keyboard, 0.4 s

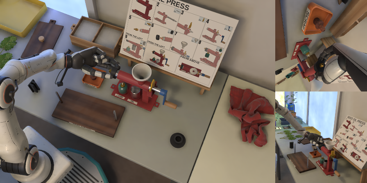R -121 1152 693, 91 0 -42, 37 48 80, 52, tips 20 29 177, 34 102 178, 8 102 178, -14 60 80, -31 60 72. Base. Camera 1307, 0 89 46, 100 0 0

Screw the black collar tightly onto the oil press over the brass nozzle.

> a1 f1 w1 k28 j13 z9 thumb 0 -3 0 index 0 5 0 middle 1 5 0 ring 0 -4 12 little 0 -3 10
